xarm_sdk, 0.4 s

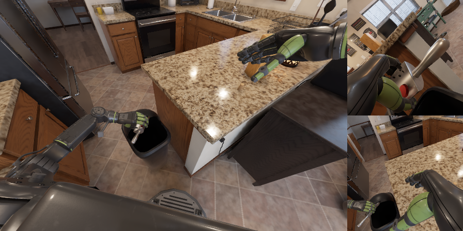R 437 -116 1223, -9 74 -67, 99 12 1, 96, tips 15 -12 123, 21 106 124, 4 106 125, -13 107 122, -28 104 102. L 441 279 803, 22 -45 -87, -16 86 -49, 55, tips 14 -12 124, 21 -81 125, 5 -83 125, -12 -88 121, -27 -81 109. Camera 97 16 1380, 62 13 -77, 20 -98 0
right.set_servo_cartesian([437.0, -116.3, 1222.8, 179.4, -47.8, 97.6])
right.set_gripper_position(850)
right.move_thumb(14.9, -12.0, 123.1)
right.move_index(21.1, 105.6, 124.2)
right.move_middle(3.9, 106.3, 125.3)
right.move_ring(-12.6, 106.7, 121.6)
right.move_little(-28.2, 104.3, 102.2)
left.set_servo_cartesian([441.3, 278.8, 803.4, -150.6, 6.9, -165.8])
left.set_gripper_position(490)
left.move_thumb(14.2, -11.6, 124.0)
left.move_index(20.7, -80.8, 124.7)
left.move_middle(4.7, -83.2, 124.7)
left.move_ring(-12.4, -87.5, 121.1)
left.move_little(-27.2, -81.5, 109.5)

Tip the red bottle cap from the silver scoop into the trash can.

right.set_servo_cartesian([437.1, -116.6, 1222.8, 179.3, -47.8, 97.6])
left.set_servo_cartesian([436.7, 274.6, 802.8, -150.7, 5.3, -165.8])
left.set_gripper_position(355)
left.move_thumb(16.9, -43.5, 118.0)
left.move_index(20.1, -66.4, 123.7)
left.move_middle(4.6, -74.4, 123.0)
left.move_ring(-12.1, -81.4, 120.9)
left.move_little(-26.5, -81.5, 109.5)
